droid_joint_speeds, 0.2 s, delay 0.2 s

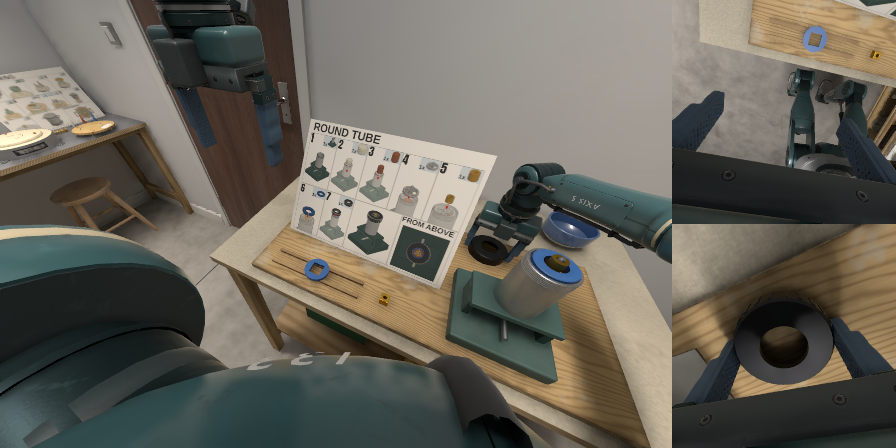R joints 89 13 -110 47 -77 75 -138, 615 -150 834, 0 -1 -100, -17 -98 1, 85. L joints -5 124 38 118 -46 97 -136, 304 284 1150, 0 0 -100, 0 -100 0, 110. Torso joints 351. Base. Camera 103 37 1283, 64 32 -69, 45 -89 0

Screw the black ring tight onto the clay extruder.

[0.44, 0.29, 0.10, 0.59, 0.09, 0.30, -0.14, 0.31, 0.00, 0.00, 0.00, -0.01, 0.00, 0.00, -0.01, 0.00, -0.002, 0.000, 0.000, 0.00]
